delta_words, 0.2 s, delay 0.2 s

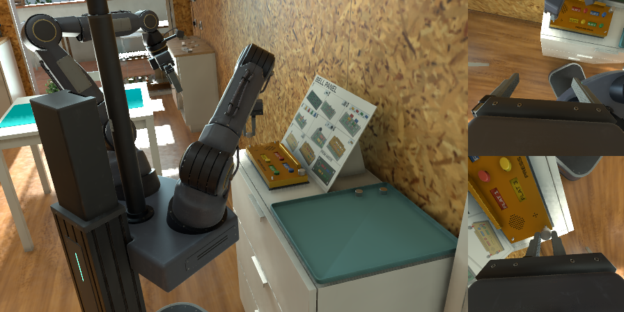R 18 586 1446, 1 100 -1, -100 1 5, 22. L -226 370 1389, 29 95 10, 32 0 -95, 110. Base. Camera 1493, -3 43 90, 100 7 0

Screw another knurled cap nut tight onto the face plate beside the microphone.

R left 1 down 2 away 5 ccw 2 close 22 L right 1 B500500500
